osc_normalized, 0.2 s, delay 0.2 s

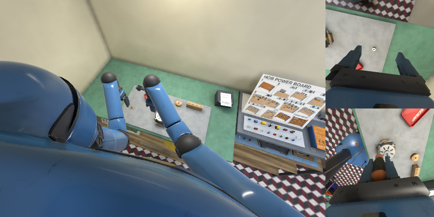R 431 244 221, 0 -1 -100, 99 11 0, 30. L 400 480 165, 0 0 -100, -10 99 0, 94. Base. Head 25 60. Camera 89 28 912, 45 21 -87, 43 -90 0

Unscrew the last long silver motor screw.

[-0.004, -0.001, -0.002, -0.002, -0.001, 0.693, 0.48, 0.000, 0.000, 0.000, 0.000, 0.000, 0.000, -1.00, 0.000, 0.000, 0.000, 0.000, 0.000]
